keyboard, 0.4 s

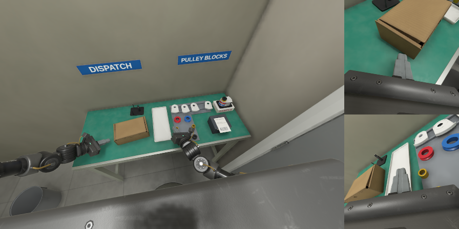R 14 691 389, -42 33 85, 87 42 27, 0. L -413 723 316, 51 62 59, 70 10 -70, 0. Base. Head -9 54. Camera 783, 0 81 59, 100 0 0

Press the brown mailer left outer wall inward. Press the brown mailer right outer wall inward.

R> a86 f18 w14 i7 q21 l8 L> d7 f15 w2 i1 q2
